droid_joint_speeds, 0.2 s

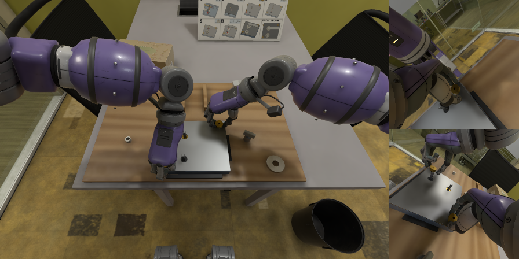R joints 91 45 -78 100 90 -53 -38, 476 -78 795, 0 -1 -100, 12 99 -1, 18, tips 15 30 124, 24 64 125, 6 63 126, -10 40 60. L joints 113 25 -110 101 112 -87 -121, 347 81 795, 0 0 -100, 98 -22 0, 33, tips 15 -23 124, 23 -71 126, 7 -71 125, -10 -41 61. Torso joints 381. Base. Head 0 58. Camera 171 0 1246, 53 0 -85, 0 -100 0

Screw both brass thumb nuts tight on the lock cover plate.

[-0.73, 0.11, 0.68, 0.76, -2.04, -0.12, 2.82, 0.96, 0.000, 0.000, 0.000, 0.000, 0.000, 0.000, 0.001, 0.001, -0.005, 0.000, 0.005, -0.005, -0.08, 0.54, 0.10, 0.14, 0.23, 0.73, 1.11, 0.65, 0.000, 0.000, 0.000, 0.000, 0.000, 0.000, 0.000, 0.000, 0.000, 0.000, 0.001, 0.012, 0.001, 0.000, 0.000, 0.00, 0.00, 0.00]
